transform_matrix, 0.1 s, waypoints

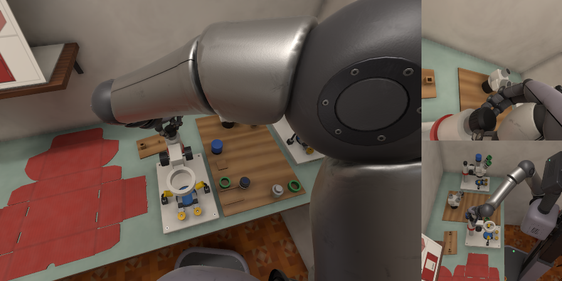R 414 139 224, 0 0 -100, 90 -43 0, 23, tips 11 22 104, 20 57 105, 5 57 105, -9 36 47. Base. Camera 123 6 589, 59 5 -81, 8 -100 0
matrix: 0.429 0.903 0.001 0.414 0.903 -0.429 0.002 0.139 0.002 0.000 -1.000 0.224; gripper: 0.023; thumb: 0.011 0.022 0.104; index: 0.020 0.057 0.105; middle: 0.005 0.057 0.105; ring: -0.009 0.036 0.047
base: 0.000 0.000 0.000

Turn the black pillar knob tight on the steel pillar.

matrix: 0.443 0.897 0.003 0.414 0.897 -0.443 -0.002 0.140 -0.001 0.004 -1.000 0.225; gripper: 0.008; thumb: 0.015 0.037 0.100; index: 0.019 0.050 0.104; middle: 0.005 0.052 0.103
